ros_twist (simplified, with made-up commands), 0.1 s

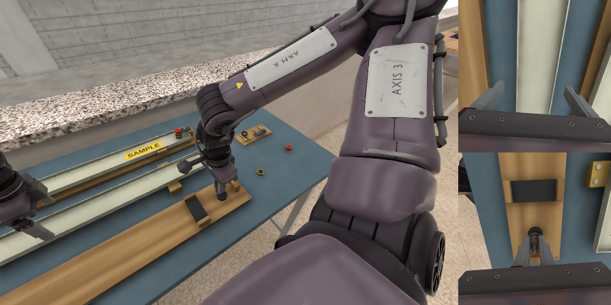R 377 -243 62, 0 0 -100, 100 -7 0, 14. L 598 158 64, 0 0 -100, 99 -13 0, 105. Base. Camera 118 -54 524, 53 -47 -70, -66 -75 0

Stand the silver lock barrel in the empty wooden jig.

right_twist: {linear: {x: 0.000, y: 0.000, z: 0.000}, angular: {x: 0.00, y: 0.00, z: 0.00}}
right_gripper: {position: 0.000}
left_twist: {linear: {x: 0.000, y: 0.000, z: 0.000}, angular: {x: 0.00, y: 0.00, z: 0.00}}
left_gripper: {position: 0.105}
cmd_vel: {linear: {x: 0.000, y: 0.000}, angular: {z: 0.00}}
